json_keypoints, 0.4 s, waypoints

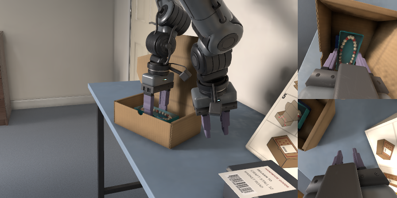R 411 -245 83, 26 22 -94, 97 -10 24, 34. L 284 -65 60, -1 0 -100, 75 66 -1, 58. Base. Camera 159 -858 382, 12 94 -33, 99 -11 5
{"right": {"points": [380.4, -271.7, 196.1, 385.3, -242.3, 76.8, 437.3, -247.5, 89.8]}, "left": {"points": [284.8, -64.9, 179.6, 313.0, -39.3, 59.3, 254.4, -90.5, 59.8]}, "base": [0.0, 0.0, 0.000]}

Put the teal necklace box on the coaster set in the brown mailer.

{"right": {"points": [380.3, -272.0, 196.1, 385.3, -242.5, 76.8, 437.2, -247.8, 89.8]}, "left": {"points": [283.4, -64.7, 154.7, 318.7, -34.3, 34.5, 248.1, -96.0, 34.8]}}
